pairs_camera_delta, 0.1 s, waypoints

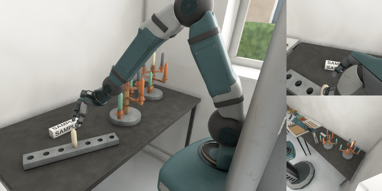R -271 103 787, -45 89 11, -54 -37 75, 18, tips 15 23 124, 15 70 126, 6 43 74. Base. Camera 1342, 7 -91 -40

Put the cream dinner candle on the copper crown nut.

position x=-10 y=+34 z=+8 rotation rx=+0.1 ry=+0.4 rz=+0.1 grip=+1 thumb thumb_x=+0 thumb_y=-1 thumb_z=+0 index index_x=+0 index_y=+0 index_z=+0 middle middle_x=+0 middle_y=+0 middle_z=+0 | base forward=+0 left=+0 turn_left=+0.0
